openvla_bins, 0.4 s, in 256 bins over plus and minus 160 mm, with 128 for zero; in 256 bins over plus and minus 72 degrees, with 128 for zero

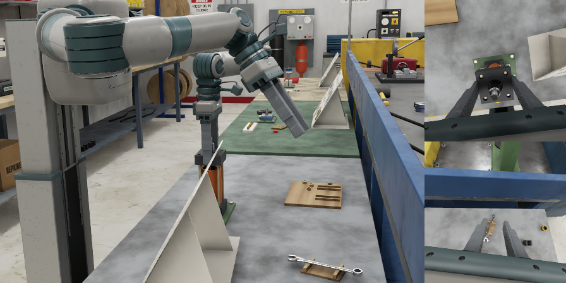R 186 -28 1086, 56 83 -2, -36 22 -91, 38. L -4 43 1469, 3 97 23, -22 23 -95, 76. Base. Camera 561, -3 -97 -23

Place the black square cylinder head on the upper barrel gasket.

128 128 128 128 128 128 76 128 139 131 128 128 128 131 128 128 128
